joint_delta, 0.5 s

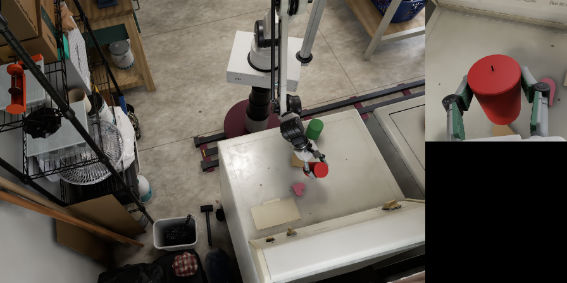R joints -16 31 145 35 62 -45, 651 309 1038, 30 61 -73, 82 -56 -13, 66. Torso joints 400. Base. Camera 1286 33 2375, -45 -13 -88, -21 98 -4

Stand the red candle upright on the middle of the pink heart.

R598591589769507211490 B500500500
